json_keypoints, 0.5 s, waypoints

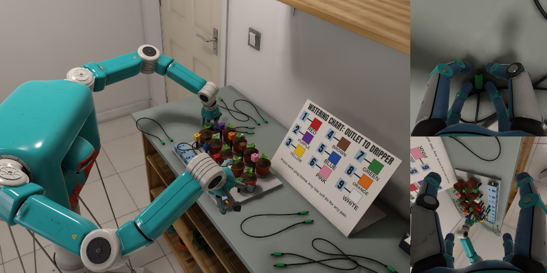R 604 -139 248, 25 60 -76, -96 24 -12, 126, tips 0 -73 123, 72 0 123, 0 72 123, -72 0 123. L 521 513 18, 5 33 -94, 79 56 23, 33, tips 0 23 123, 23 0 123, 0 -23 123, -23 0 123. Base. Camera 604 -938 1003, -6 81 -59, 100 8 0
{"right": {"points": [574.3, -211.1, 339.6, 674.2, -156.5, 257.3, 533.6, -121.2, 239.6], "thumb": [0.0, -72.6, 123.2], "index": [72.5, 0.0, 123.2], "middle": [0.0, 72.4, 123.3], "ring": [-72.4, 0.0, 123.3]}, "left": {"points": [515.2, 473.6, 131.0, 541.8, 527.7, 24.0, 499.7, 497.7, 11.5], "thumb": [0.0, 23.4, 123.2], "index": [23.0, 0.0, 123.1], "middle": [0.0, -23.2, 123.0], "ring": [-23.3, 0.0, 123.0]}, "base": [0.0, 0.0, 0.000]}

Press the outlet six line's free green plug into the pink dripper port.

{"right": {"points": [573.8, -210.9, 339.3, 673.9, -156.5, 257.1, 533.4, -120.6, 239.5], "thumb": [0.0, -72.5, 123.2], "index": [72.3, 0.0, 123.3], "ring": [-72.3, 0.0, 123.3]}, "left": {"points": [513.3, 475.6, 128.9, 536.1, 525.6, 20.5, 505.1, 503.8, 11.0], "thumb": [0.0, 18.9, 123.3], "index": [17.6, 0.0, 123.6], "middle": [0.0, -22.3, 123.0], "ring": [-21.3, 0.0, 123.6]}}
